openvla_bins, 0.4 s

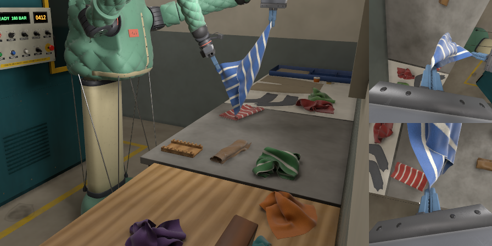R 170 -286 1797, 48 84 25, -9 33 -94, 2. L 408 -462 1641, 2 91 41, -91 -15 37, 2. Base. Camera 1393, 2 -95 -32

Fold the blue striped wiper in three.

105 122 119 130 138 152 0 121 152 115 132 76 110 0 128 128 128
